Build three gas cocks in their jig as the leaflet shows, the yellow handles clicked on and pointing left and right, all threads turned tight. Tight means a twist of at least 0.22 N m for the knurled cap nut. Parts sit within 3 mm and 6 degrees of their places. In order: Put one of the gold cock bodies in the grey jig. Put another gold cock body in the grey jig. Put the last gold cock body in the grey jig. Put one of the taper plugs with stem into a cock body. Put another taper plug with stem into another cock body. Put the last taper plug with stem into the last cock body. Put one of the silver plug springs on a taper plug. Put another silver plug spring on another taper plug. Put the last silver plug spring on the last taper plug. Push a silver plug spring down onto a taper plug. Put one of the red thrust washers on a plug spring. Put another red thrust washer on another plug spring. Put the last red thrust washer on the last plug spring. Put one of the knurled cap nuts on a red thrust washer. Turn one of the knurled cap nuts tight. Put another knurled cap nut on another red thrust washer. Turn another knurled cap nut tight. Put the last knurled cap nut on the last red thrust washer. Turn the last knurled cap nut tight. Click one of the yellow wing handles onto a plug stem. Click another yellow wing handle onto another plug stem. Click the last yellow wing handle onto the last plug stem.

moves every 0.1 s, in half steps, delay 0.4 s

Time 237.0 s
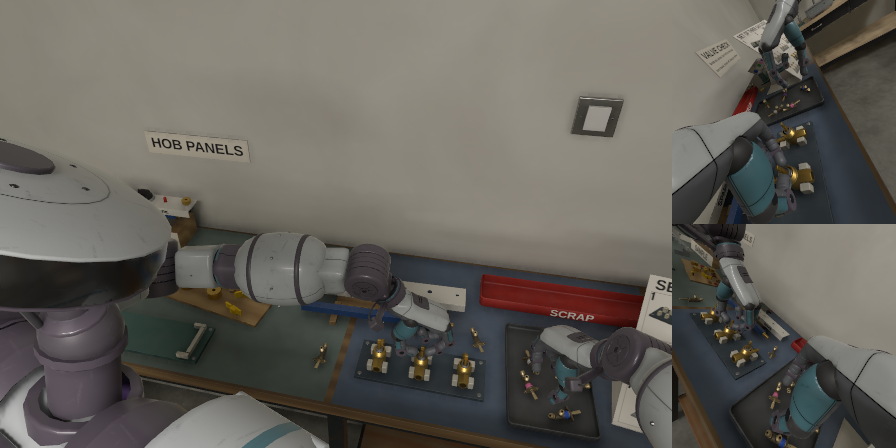C536 R597720416492599509482490598028t521524653i522591655m509554593e600622284 L541731444500600500400500491006t524465633i527432636m509446593e403681461

Lt500496499i500504499m500500496
Lm500500496
Lt500498500m500500496
Lt500499500i500502500m500500496
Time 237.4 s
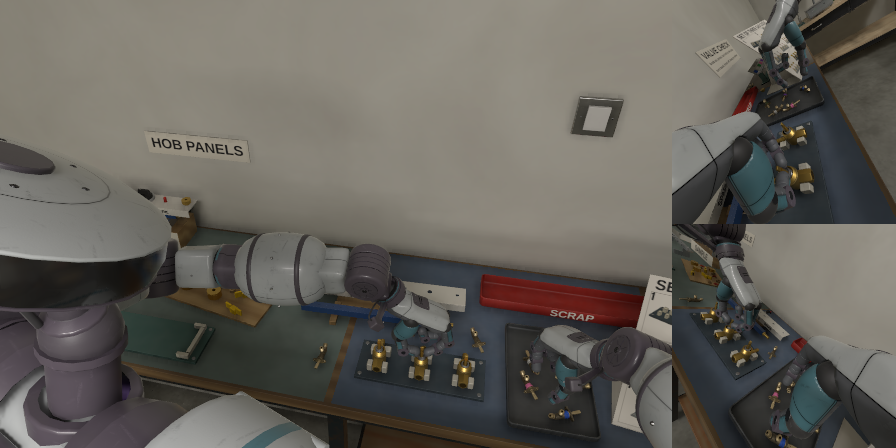C536 R597720416492599509482490598028t521524653i522591655m509554593e600622284 L541731444500600500400500491000t525460632i528434634m509445589e403681461

hold
Lm500500499
hold
L498500499
